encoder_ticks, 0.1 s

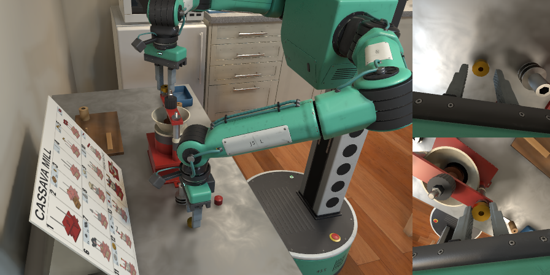R joints 97 -5 -89 62 -85 94 -159, 634 136 232, 0 0 -100, 71 -70 0, 27. L joints 97 57 -120 84 97 -67 27, 622 453 35, 0 -1 -100, 4 -100 1, 42. Torso joints 591. Camera 772 1032 655, -24 -80 -55, -97 26 5
3146,1993,1040,2748,1081,3116,241,27,3155,2700,683,3009,3151,1291,2351,42,591

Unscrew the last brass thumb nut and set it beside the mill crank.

3147,1992,1040,2747,1080,3115,234,0,3154,2700,683,3009,3151,1291,2351,42,591
